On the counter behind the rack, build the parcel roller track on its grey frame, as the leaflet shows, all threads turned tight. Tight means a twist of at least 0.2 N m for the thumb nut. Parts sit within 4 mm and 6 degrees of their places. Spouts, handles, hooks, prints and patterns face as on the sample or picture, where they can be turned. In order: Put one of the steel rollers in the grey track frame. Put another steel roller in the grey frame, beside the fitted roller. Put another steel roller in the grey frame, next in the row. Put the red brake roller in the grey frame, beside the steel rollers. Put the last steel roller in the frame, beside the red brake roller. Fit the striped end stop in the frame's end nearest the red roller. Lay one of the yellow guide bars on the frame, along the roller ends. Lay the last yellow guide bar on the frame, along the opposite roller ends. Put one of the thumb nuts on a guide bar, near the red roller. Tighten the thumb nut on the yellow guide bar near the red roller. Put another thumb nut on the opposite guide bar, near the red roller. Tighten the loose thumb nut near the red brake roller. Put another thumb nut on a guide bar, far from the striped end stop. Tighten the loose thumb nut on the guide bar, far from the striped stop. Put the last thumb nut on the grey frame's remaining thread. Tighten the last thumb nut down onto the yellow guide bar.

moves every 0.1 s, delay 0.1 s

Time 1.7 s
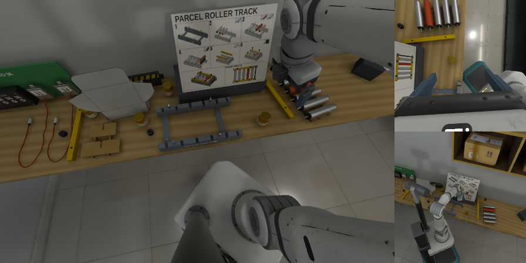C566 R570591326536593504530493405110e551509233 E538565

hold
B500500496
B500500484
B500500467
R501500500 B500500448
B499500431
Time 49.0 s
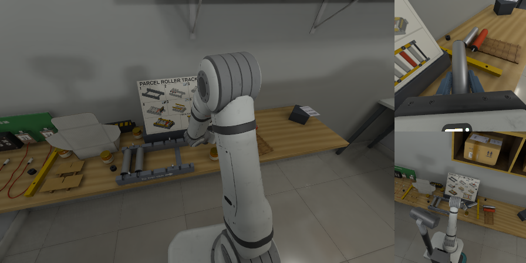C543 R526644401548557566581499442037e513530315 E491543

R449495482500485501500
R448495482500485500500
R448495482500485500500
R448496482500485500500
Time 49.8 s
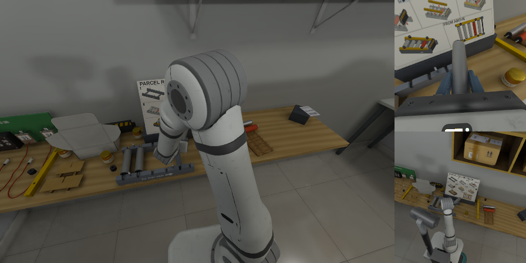C543 R478640383512557581599500485037e503526300 E491543

R448501480500485500500
R448502480500485501500
R450505480500485501500
R461516484500488500500
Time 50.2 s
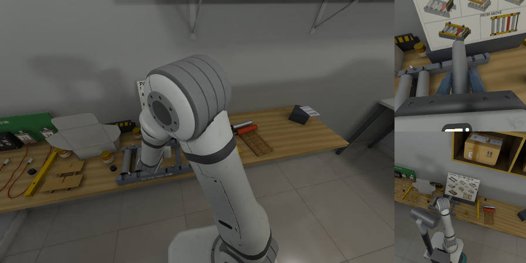C543 R458641376496557582600500505037e496527296 E491543

R473526489500492500500
R486528495500496500500
R495523499
R500514500
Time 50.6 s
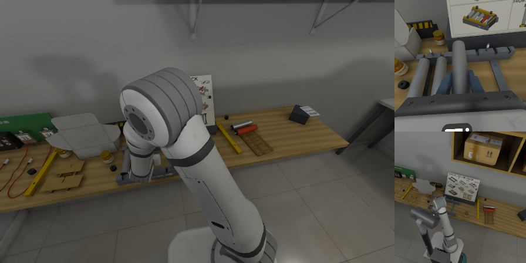C543 R442650369483557580598500521037e487533298 E491543

R501507500
R501503500
hold
hold
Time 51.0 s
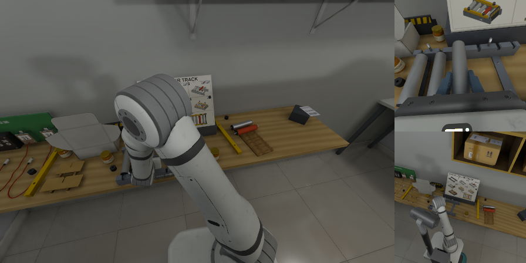C543 R442655369483557580598500521037e483535301 E491543

hold
R500506500
R500512500
R500514500501501500500
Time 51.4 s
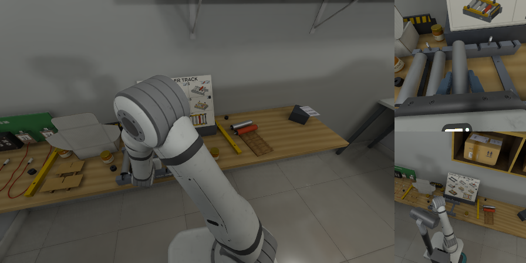C543 R442657369483557580598500521037e482536301 E491543

R500513500
R500512500500500500500
R500510500
R501507500
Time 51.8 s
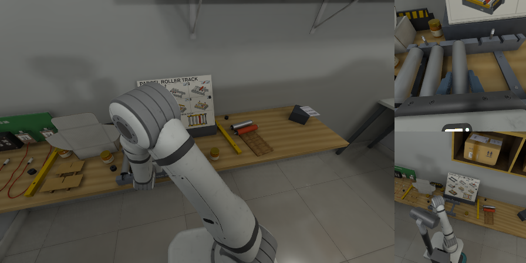C543 R442662369484557580598500520037e478540304 E491543

R500505500
hold
R500501500
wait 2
R500501500500500500510
R500501500500500500507
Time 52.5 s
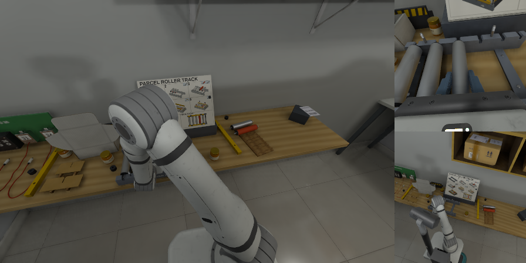C543 R442664370484557580598500520037e476542305 E491543

hold
hold
hold
hold
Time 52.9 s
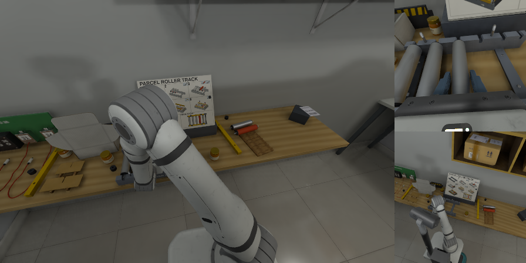C543 R442664369484557580598500520044e476542305 E491543

hold
hold
hold
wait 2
R501492500
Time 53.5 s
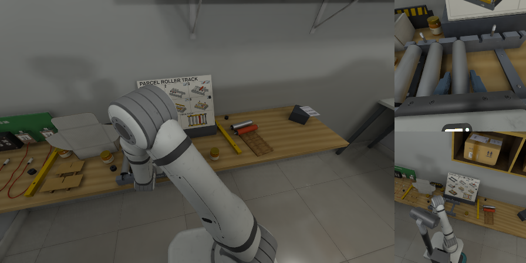C543 R442664369484557580598500520044e476542305 E491543

R501483500
R504472501500501500500
R509466504500503500500
R525470513500508500500
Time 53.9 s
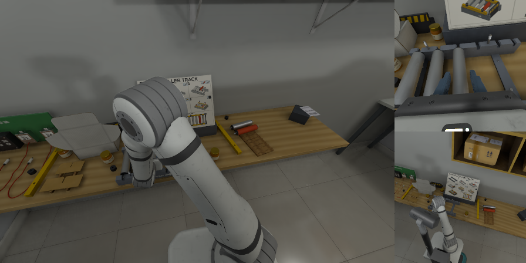C543 R443657370484557580598500520044e481537302 E491543

R541479521499513500500
R549487526499516500500
R550491526500517500500
R550494525500517500500
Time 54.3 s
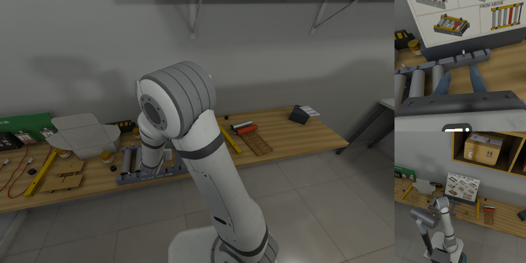C543 R461647379500558581600500499044e493530301 E491543

R550495526500516500500
R551496526500516500500
R551497525500516500500
R551498524500517500500
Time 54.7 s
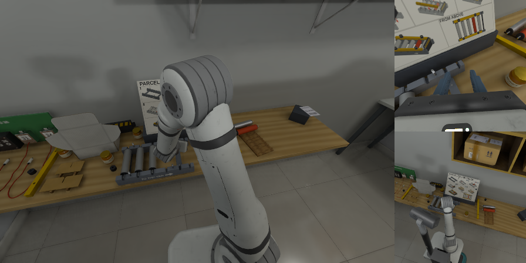C543 R483645390520559579597501475044e500529306 E491543

R551500524499517500500
R551502523499516500500
R551503523500516500500
R551504523499516500500
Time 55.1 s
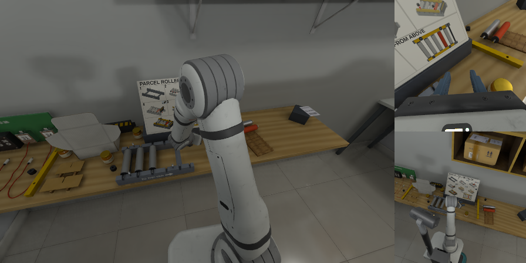C543 R506645400538560571588501452044e506531313 E491543

R550504523499516500500
R550504522499516501500
R550505521499515501500
R550506522499515501500
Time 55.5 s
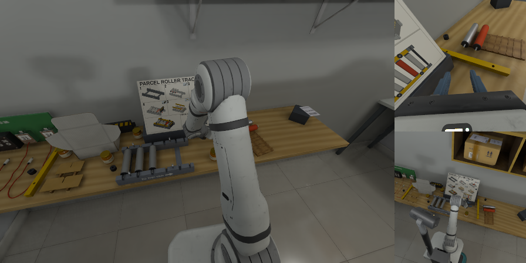C543 R528647410553561559574501433044e513535322 E491543

R550507522499515501500
R549507522499515501500
R549507521499515501500
R546507520499514501500
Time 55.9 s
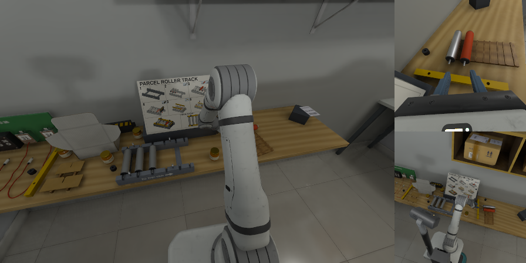C543 R550651420564564544557500418044e521541333 E491543

R542506519499513501500
R533505515499510501500
R523504510500507501500
R514502506500504500500
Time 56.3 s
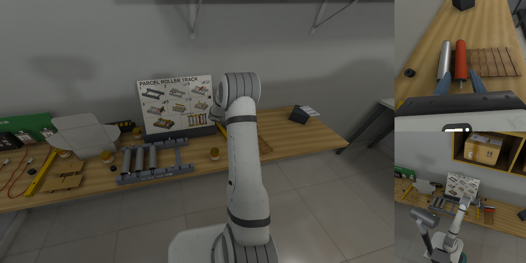C543 R567654427569566531541500409044e528548341 E491543

R507501503500502500500
R503500502
hold
hold
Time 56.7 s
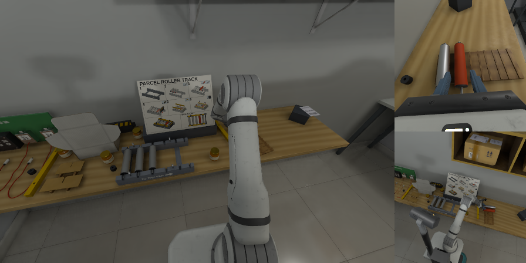C543 R570654428570566529538500408044e530551344 E491543

hold
R504504502
R510509504500501500500
R516515507
R520518509
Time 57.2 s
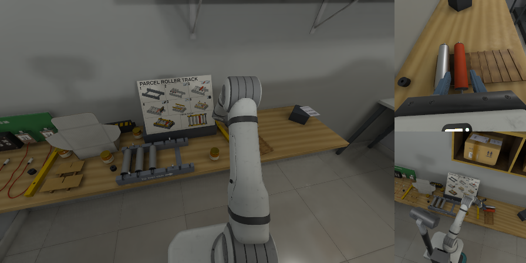C543 R573657430570566528538500407044e531552345 E491543

R521519508
R520518508
R515515506
R511510505
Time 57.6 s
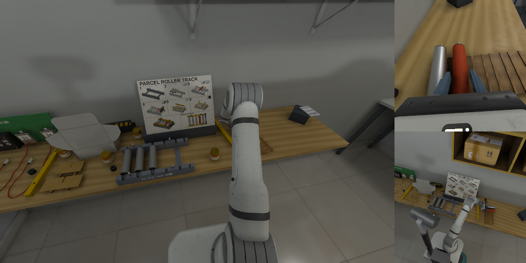C543 R581664433570566528538500407044e536559350 E491543

R507506503
R504504501
R502502501
hold
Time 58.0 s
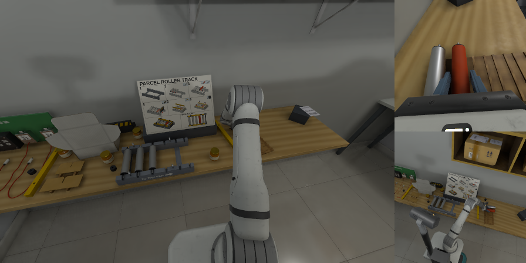C543 R585668434570566528538500407044e538562352 E491543

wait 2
R500499499500500500460
R500500500500500500460
R500500500500500500460
R500500500500500500460
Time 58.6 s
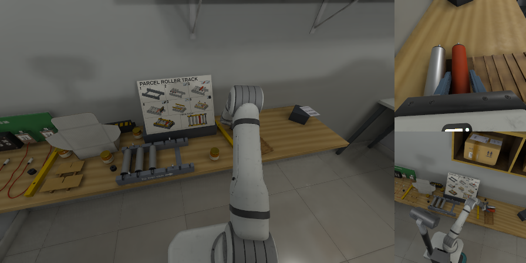C543 R585668434570566528538500407038e538562352 E491543

R500499500500500500490
R500499500500500500490
R500499499500500500490
hold
hold
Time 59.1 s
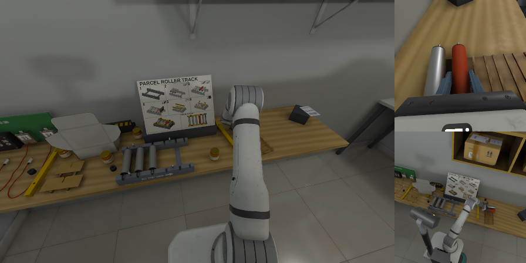C543 R585668434570566528538500407037e538562352 E491543

R500500500
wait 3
R500492500
R499484500
R496472498500499500500
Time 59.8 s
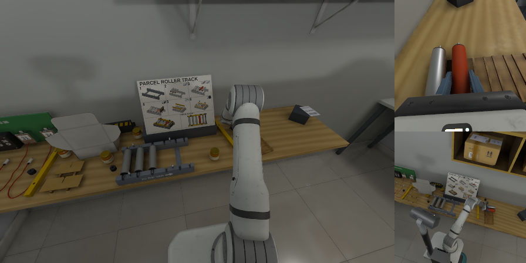C543 R585666434570566528538500407037e538562352 E491543

R490465495500497500500
R476469489500492500500
R462477483500488500500
R454484479500486500500
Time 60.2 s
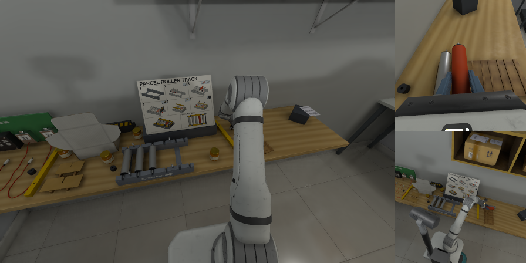C543 R579654432568566533543500410037e535552344 E491543

R452488479500485500500
R452490479500485500500
R451491479500485500500
R451492479499484500500
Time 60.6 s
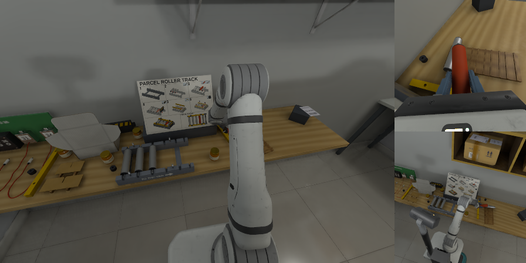C543 R556648422558565549564500424037e527540333 E491543

R451492478499484500500
R451493478500485500500
R451494478500485500500
R451494478500485500500
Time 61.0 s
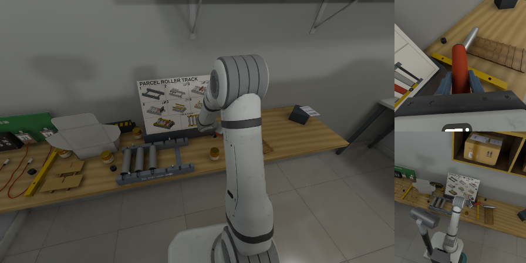C543 R534644413545565561581499441037e521533322 E491543

R450494478500485501500
R449495478500484501500
R450496479500484500500
R450496479500484500500
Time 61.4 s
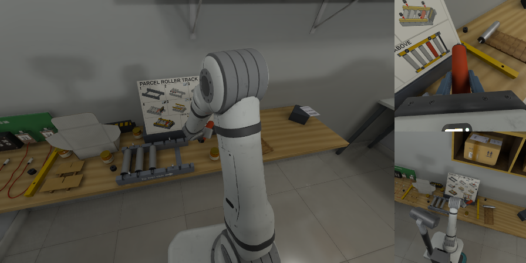C543 R512642403529566570592500461037e515528312 E491543

R449496478500484500500
R449497478500484500500
R450498477500483501500
R449498477500483501500
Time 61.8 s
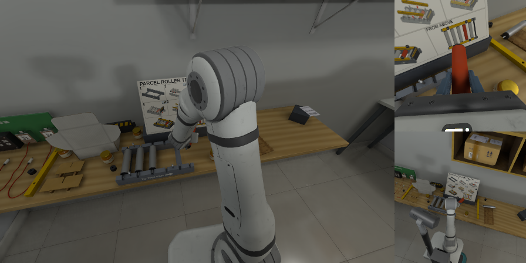C543 R489641394512565575599499485037e511526305 E491543

R449499477500483500500
R449501477500483500500
R451505478500484501500
R461516482500487500500
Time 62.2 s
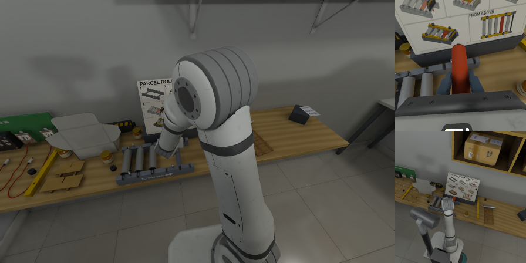C543 R470641385495565575600500507037e506525299 E491543

R473527488500491500500
R486528495
R496523499
R500514500500499500500
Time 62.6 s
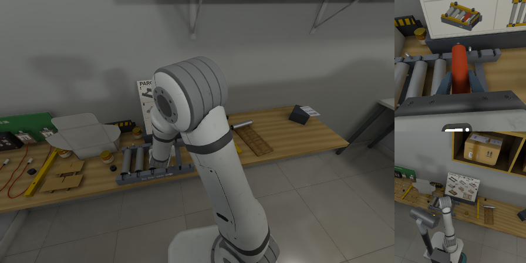C543 R457651379484565574598500521037e498529303 E491543

R500508500
hold
hold
hold
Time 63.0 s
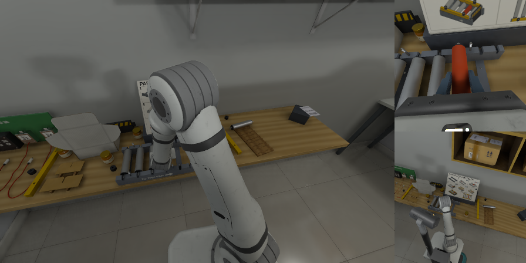C543 R457655379484565574598500522037e495532306 E491543

hold
R500506500500501500500
R501512500
R500515500
R500514500
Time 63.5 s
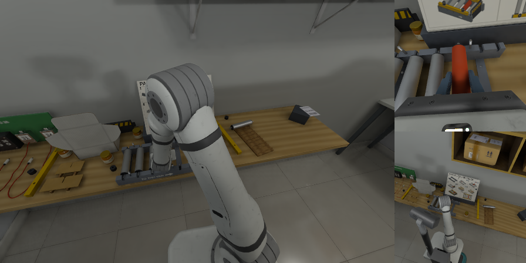C543 R457658379485566574598500521037e493533308 E491543

R500511500
R500509500
R500507500
R500505500
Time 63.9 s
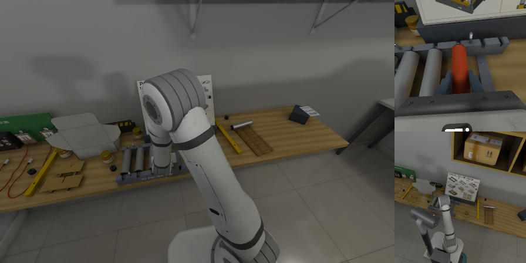C543 R457663379485566574598500521037e489537311 E491543

R500503500
hold
hold
R500501500501501500510
R500501500501501500507
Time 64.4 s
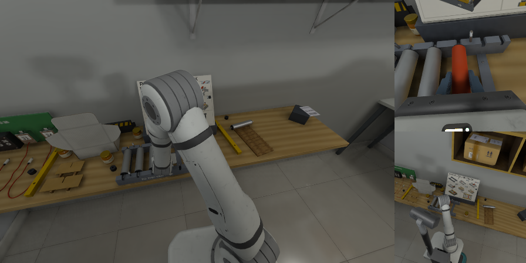C543 R457664379484566574598500521037e489538312 E491543

R500501500500500500500
hold
hold
hold
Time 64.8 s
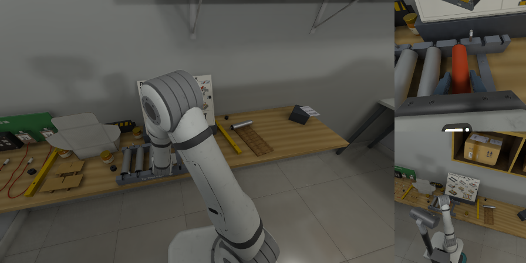C543 R457664379485566574598500520044e488538312 E491543

hold
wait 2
R500492499
R501483500
R504471502501501500500
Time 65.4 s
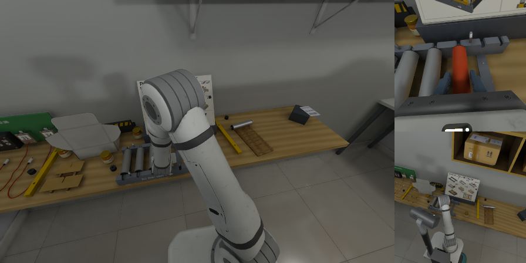C543 R457662379485565574598500520044e489537311 E491543

R511465505501504500500
R526470514501509500500
R542481523501515500500
R549489529501518500500
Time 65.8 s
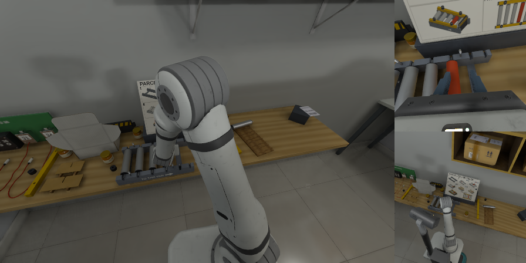C543 R466649384492564576599500511044e498530305 E491543

R551493529502518500500
R552494528502517500500
R552496527502517499500
R552497527501518499500
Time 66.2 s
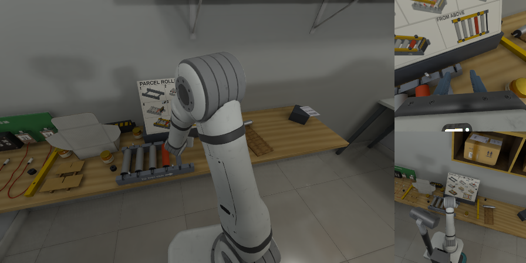C543 R488646396512563577599500484044e505529309 E491543

R551498526501518500500
R552499526501517500500
R552499525500517500500
R551499525500517500500
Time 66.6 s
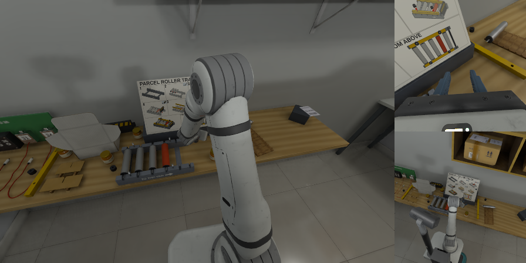C543 R511646407532562572591500459044e511531316 E491543

R551499524500517500500
R551500524499517501500
R551501524499517502500
R551502523499517502500
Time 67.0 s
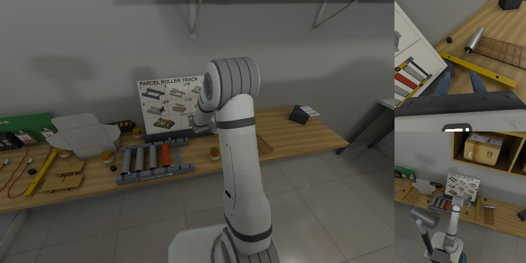C543 R534646418548564560578501437044e517534324 E491543

R551502523498516502500
R549504525498516502500
R546507527498517503500
R536511530498517502500
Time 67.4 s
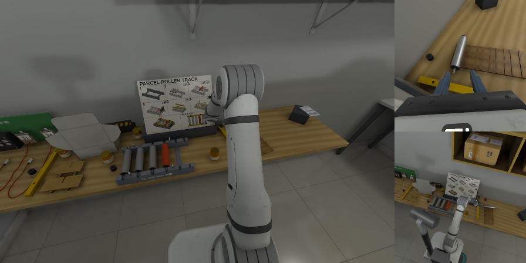C543 R553647427558567547562501422044e525541334 E491543

R526512530499516501500
R513511523499512501500
R504507516499508500500
R500503509500505499500
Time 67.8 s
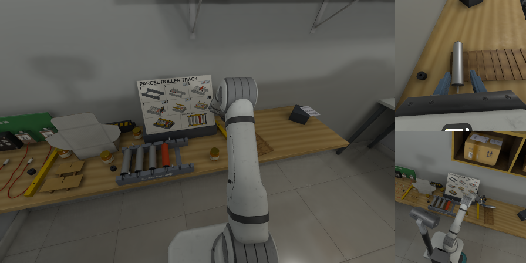C543 R565653439565570530541500409044e529554346 E491543

R499502505
R500501502
hold
hold
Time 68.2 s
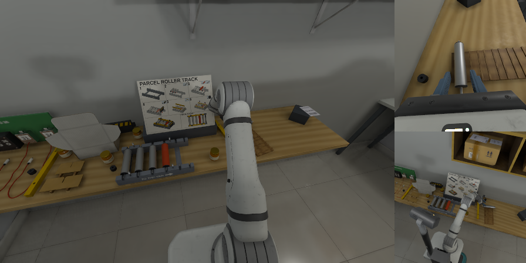C543 R565654441567569528539500408044e528558349 E491543

R504504502500501501500
R510510505
R516516507
R518519508
R519520508
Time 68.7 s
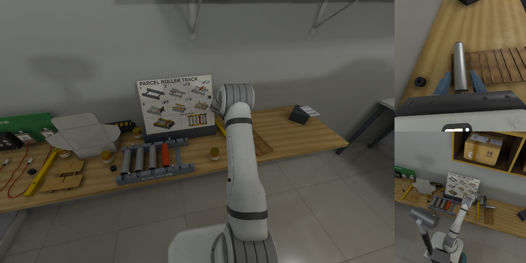C543 R569658443566570527538500407044e531561352 E491543

R519520508
R515516507500500500500
R511510504
R507506502
